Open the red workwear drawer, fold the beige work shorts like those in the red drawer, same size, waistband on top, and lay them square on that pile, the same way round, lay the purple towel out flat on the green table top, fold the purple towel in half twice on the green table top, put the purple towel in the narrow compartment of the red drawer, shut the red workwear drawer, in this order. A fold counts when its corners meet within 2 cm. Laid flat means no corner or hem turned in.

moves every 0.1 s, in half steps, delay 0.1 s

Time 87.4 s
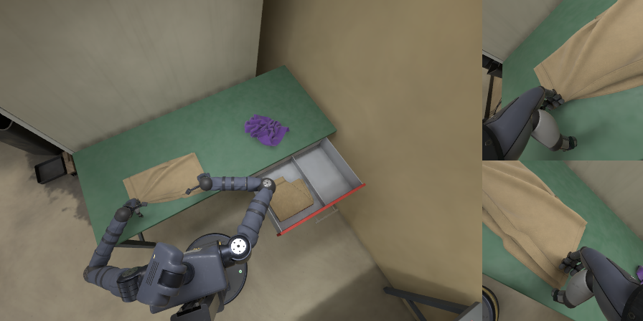C568 R446829342510598482455521587040t515519624i521574625m504574625r487575622l472577610e534772326 L353832307510598482545479413072t515497624i521410626m504409625r487409622l472407608e324804225

R489514498
R492516497
R494516498
R497516498
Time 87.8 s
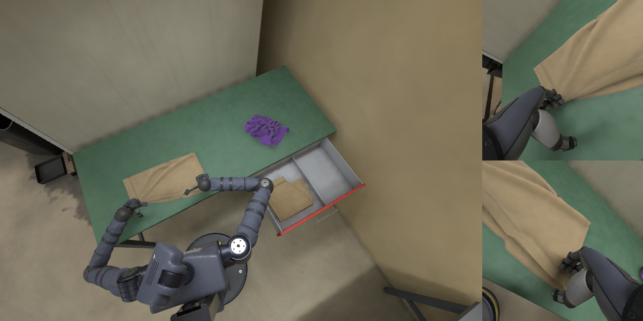C568 R444832342510598482455521587040t515519624i521574625m504574625r487575622l472577610e532774326 L353832307510598482545479413072t515497624i521410626m504409625r487409622l472407608e324804225

R498512499
R500508500
hold
hold
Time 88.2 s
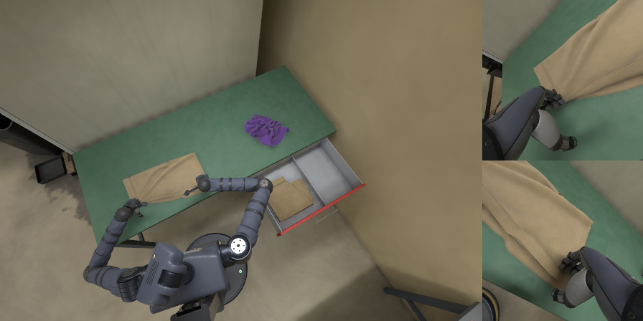C568 R444834342510598482455521587040t515519624i521574625m504574625r487575622l472577610e532775326 L353832307510598482545479413072t515497624i521410626m504409625r487409622l472407608e324804225

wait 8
R501500498
R503500495
R505500492
R505500492
R504500491
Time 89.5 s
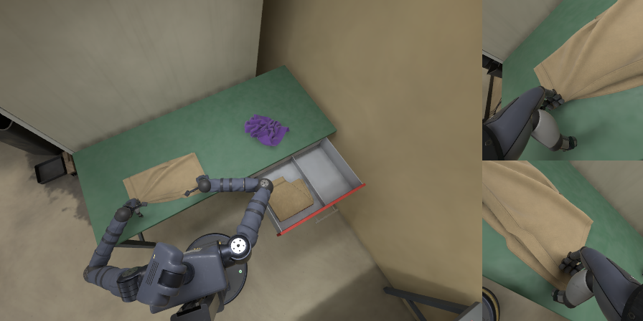C568 R445834341510598482455521587040t515519624i521574625m504574625r487575622l472577610e533775326 L353832307510598482545479413072t515497624i521410626m504409625r487409622l472407608e324804225

R505502489
R505500489
R507500490
R505502492
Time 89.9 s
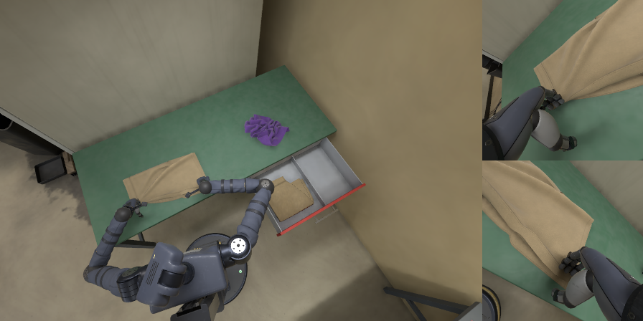C568 R446834339510598482455521587040t515519624i521574625m504574625r487575622l472577610e534775325 L353832307510598482545479413072t515497624i521410626m504409625r487409622l472407608e324804225

R504502491
R504500491
R507500490
R507502490
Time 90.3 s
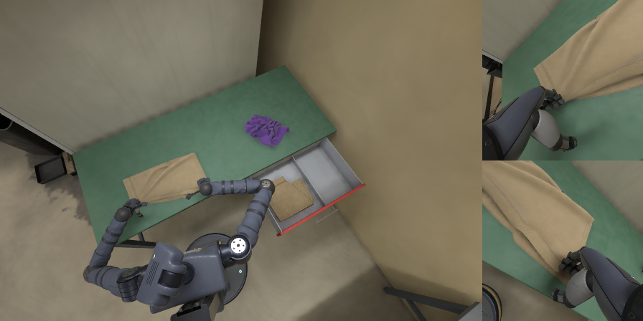C568 R447835337510598482455521587040t515519624i521574625m504574625r487575622l472577610e535776325 L353832307510598482545479413072t515497624i521410626m504409625r487409622l472407608e324804225

R507502490
R505500489
R504500491
hold
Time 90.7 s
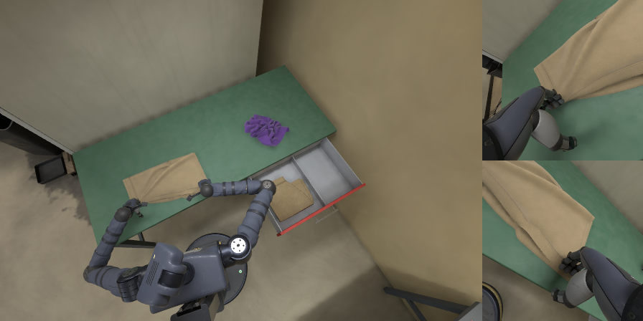C568 R448835334510598482455521587040t515519624i521574625m504574625r487575622l472577610e536776324 L353832307510598482545479413072t515497624i521410626m504409625r487409622l472407608e324804225

R501500498
hold
hold
R500498500 L503496499
R500494500 L504490500
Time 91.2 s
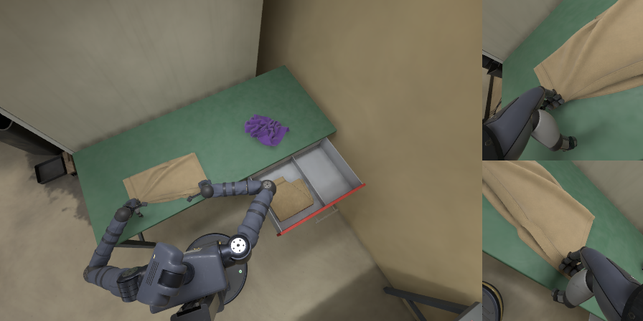C568 R448835334510598482455521587040t515519624i521574625m504574625r487575622l472577610e536776324 L354831307510598482545479413072t515497624i521410626m504409625r487409622l472407608e324804226

R500488500 L507482504
R502482501 L510476507
R501480503 L515474507
R501482503 L518476509
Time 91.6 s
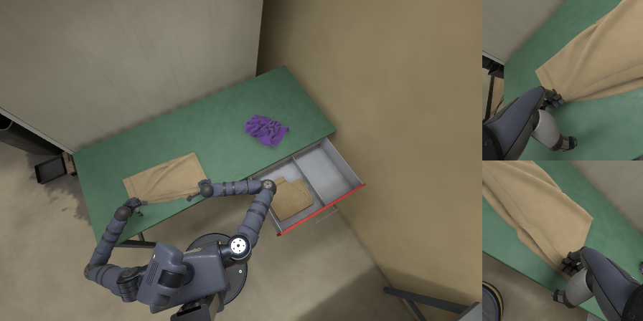C568 R448832334510598482455521587040t515519624i521574625m504574625r487575622l472577610e536774324 L356827308510598482545479413072t515497624i521410626m504409625r487409622l472407608e325804230

R499490502 L521482511
R501494503499500502500 L525490514
R500496504 L525494516
R500496504500500500500 L526496519
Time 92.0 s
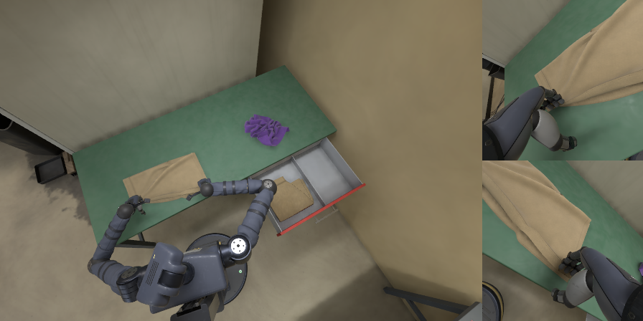C568 R448830335509598481455521587040t515519624i521574625m504574625r487575622l472577610e537773324 L361824311510598482545479413072t515497624i521410626m504409625r487409622l472407608e327805236

R498498503 L526498519
R498498503 L523498520e506494528
R498498503 L523498520e499484528
R498498503 L523498520e503490528
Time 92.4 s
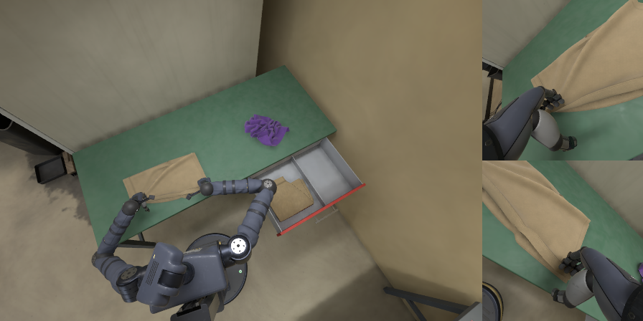C568 R448829336509598481455521587040t515519624i521574625m504574625r487575622l472577610e536773325 L366824315509598481545479413072t515497624i521410626m504409625r487409622l472407608e329805243

R498500503 L525500521e512500529
R498500503 L525498521e515502529
R498500503 L525498521e508494529
L523500520e501486527
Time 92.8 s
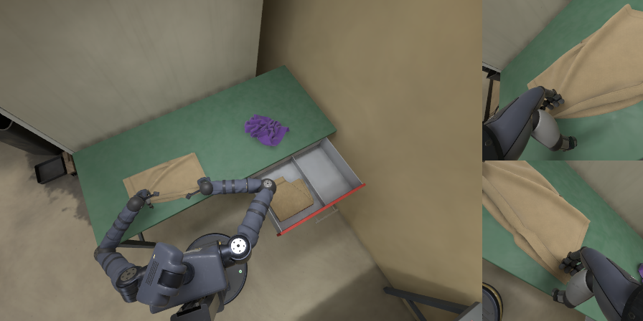C568 R447830336509598481455521587040t515519624i521574625m504574625r487575622l472577610e535773325 L371823319510598481545479413072t515497624i521410626m504409625r487409622l472407608e331804249

R498498503 L523498520e506490528
R498498503 L524498518e513498528
R500500504 L526498519
R500500504 L526500519
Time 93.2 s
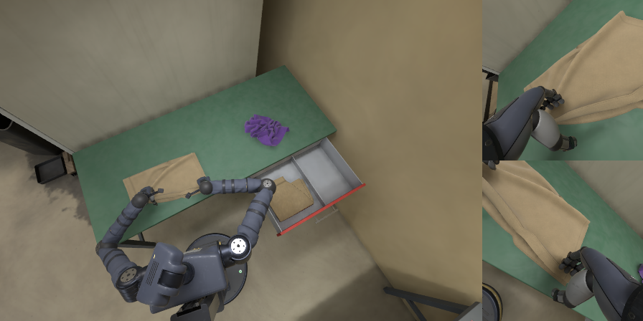C568 R447829337509598482455521587040t515519624i521574625m504574625r487575622l472577610e535773325 L376823323510598481545479413072t515497624i521410626m504409625r487409622l472407608e334803255

R497500505 L525500516e511492524
R497500505 L526500515e504482524
R498500503 L525506514e507488522
R500502504 L525512514
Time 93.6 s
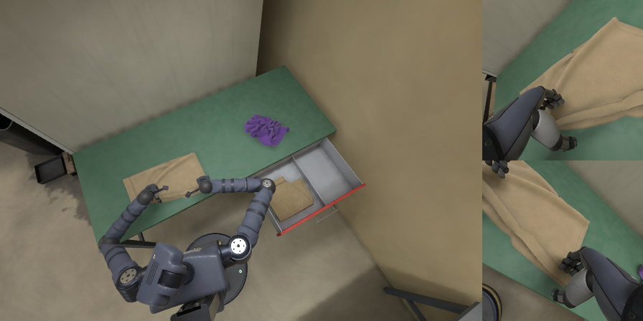C568 R447829338509598481455521587040t515519624i521574625m504574625r487575622l472577610e535773325 L382824327509598481545479413072t515497624i521410626m504409625r487409622l472407608e336801260

R498504506 L523516512
R498506506 L520520510
R498508503 L516526508
R499508502 L514526504
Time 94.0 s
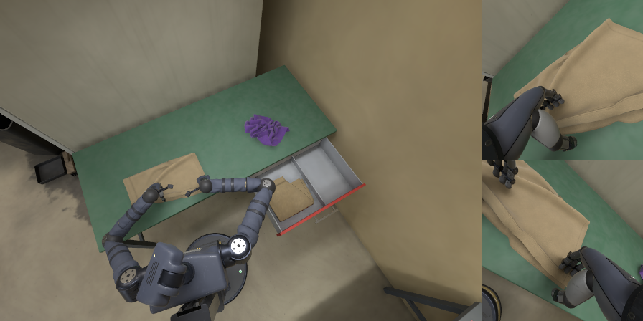C568 R446831340509598481455521587040t515519624i521574625m504574625r487575622l472577610e534773325 L386828329509598481545479413072t515497624i521410626m504409625r487409622l472407608e339803262

R500510500 L514524497
R500512500 L513520487
R500510500 L514514478
R500508500 L515508474
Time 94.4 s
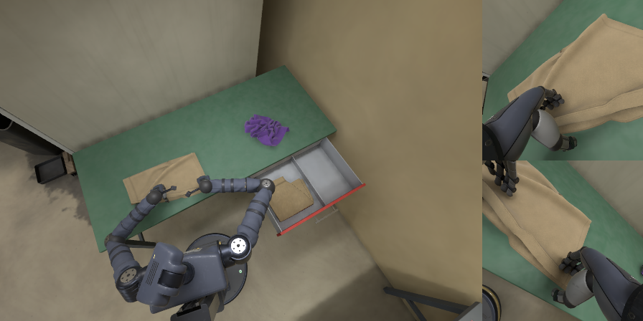C568 R446833340509598481455521587040t515519624i521574625m504574625r487575622l472577610e534775325 L389832327510598481545479413072t515497624i521410626m504409625r487409622l472407608e340806261

R500506500 L516502472
R500506500 L515500474
L515500474
R501504498 L517502473
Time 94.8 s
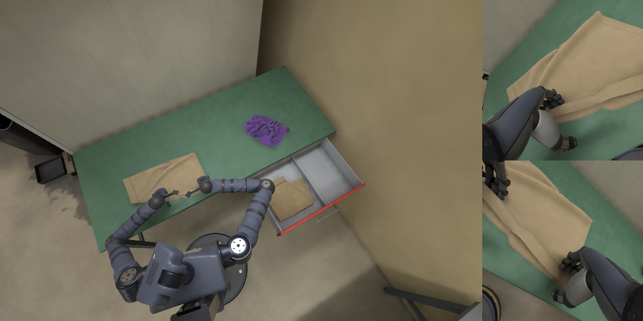C568 R446834340509598481455521587040t515519624i521574625m504574625r487575622l472577610e534775325 L392833321510598482545479413072t515497624i521410626m504409625r487409622l472407608e340807259

L517500473
R500502500 L516500472
L516500472e498502496
R500502500 L514500471e490492501
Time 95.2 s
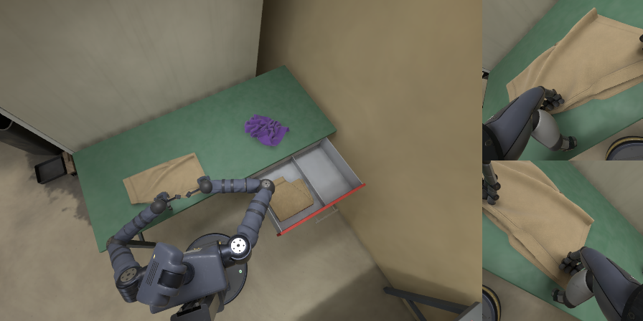C568 R446835340509598481455521587040t515519624i521574625m504574625r487575622l472577610e534775325 L396833315510598482545479413072t515497624i521409626m504409625r487409622l472407608e341809258

L513500473e486482503
L514500475e487480506
L510500480e488482507
L508500488e491486506
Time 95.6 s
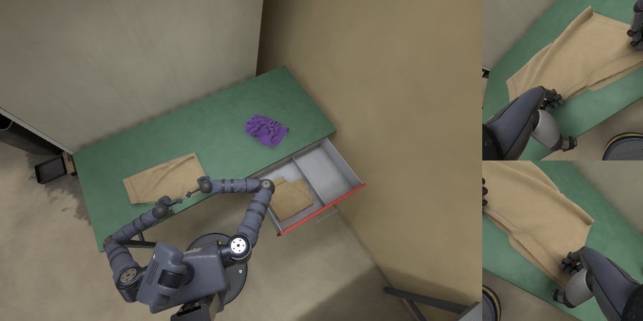C568 R446835340509598481455521587040t515519624i521574625m504574625r487575622l472577610e534776325 L398833310509598482545480413072t515497624i521409626m504409625r487409622l472407608e338805259

L503500495
hold
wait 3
R500502500
R500504500
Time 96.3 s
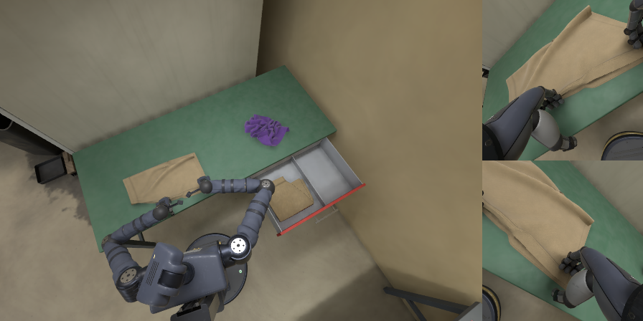C568 R446835340509598481455521587040t515519624i521574625m504574625r487575622l472577610e534776325 L399833309510598482545479413072t515497624i521409626m504409625r487409622l472407608e337804259

hold
hold
R500502500
R500504500
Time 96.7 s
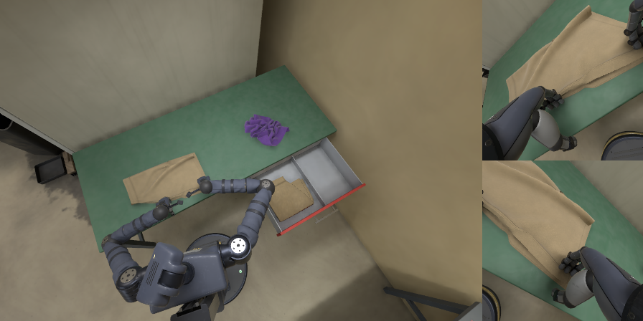C568 R446835340509598482455521587040t515519624i521574625m504574625r487575622l472577610e534776325 L399833309510598482545479413072t515497624i521409626m504409625r487409622l472407608e337804259

hold
R500504500
Ri499500500
hold
hold
Ri500501500m500502500
hold
Rm500502501
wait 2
Ri500501501
R502504497
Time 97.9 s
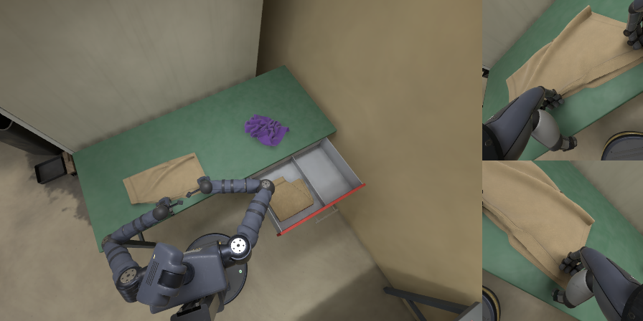C568 R446836340509598482455520587039t515519624i521574625m504574625r487575622l472577610e534776325 L399833309510598482545479413072t515497624i521409626m504409625r487409622l472407608e337804259

R503504495
R504504493i500502500
R505504492
R507504490
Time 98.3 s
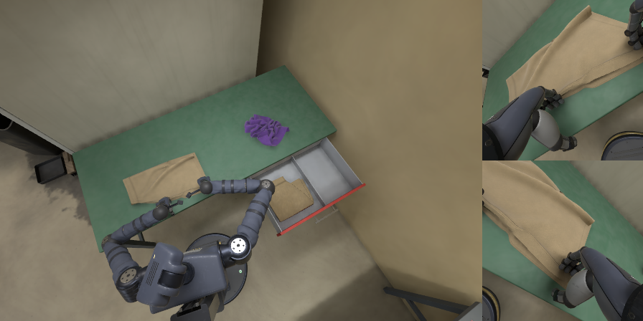C568 R446835339509598482455520587041t515519624i521575626m504575626r487575622l472577610e535776325 L399833309510598482545479413072t515497624i521409626m504409625r487409622l472407608e337804259

R507504490i500499500m501500500
R507504490
R507504490
R504504491m500499500
